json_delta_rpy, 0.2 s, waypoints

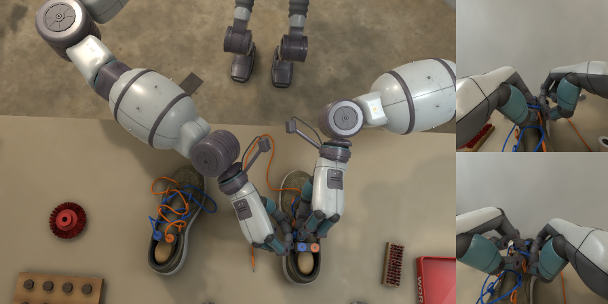R 899 115 99, 16 70 -70, 94 11 32, 0, tips 25 48 133, 29 65 136, 9 55 79. L 884 142 124, 62 -20 -76, -78 -25 -57, 4, tips 21 -37 153, 25 -66 155, 9 -56 79. Base. Camera 980 5 1023, -27 -6 -96, -16 99 -1

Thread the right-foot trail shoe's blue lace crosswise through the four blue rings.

{"right": {"position": {"x": 0.0, "y": -0.3, "z": 0.1}, "thumb": {"thumb_x": 1.5, "thumb_y": 9.0, "thumb_z": -5.1}, "index": {"index_x": 1.0, "index_y": -8.0, "index_z": -5.1}, "middle": {"middle_x": 0.0, "middle_y": 0.0, "middle_z": -0.1}}, "left": {"position": {"x": -3.1, "y": 0.1, "z": 3.6}, "rotation": {"roll": -0.1, "pitch": -0.1, "yaw": 0.1}, "grip": 0.01, "thumb": {"thumb_x": 3.0, "thumb_y": -2.0, "thumb_z": 0.5}, "index": {"index_x": -0.1, "index_y": 0.5, "index_z": 0.1}, "middle": {"middle_x": 0.0, "middle_y": 0.7, "middle_z": 0.6}}, "base": {"forward": 0.1, "left": 0.0, "turn_left": 0.0}}
